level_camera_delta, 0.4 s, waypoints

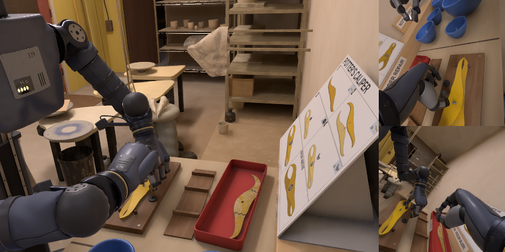R -106 349 562, 23 72 66, 24 -70 68, 2, tips 15 35 124, 16 59 125, 7 45 62, -10 43 56, -22 42 50. L -126 489 717, -1 100 4, -44 -4 90, 16, tips 17 -25 107, 17 -69 108, 6 -44 75, -9 -40 66, -21 -39 59. Camera 1340, -2 40 91, 100 4 0

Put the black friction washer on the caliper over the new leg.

R500500500500500500498t500509497i502490496r500499500l501500500 L510517483495552500499t500500500i500500500m500500500l500500500
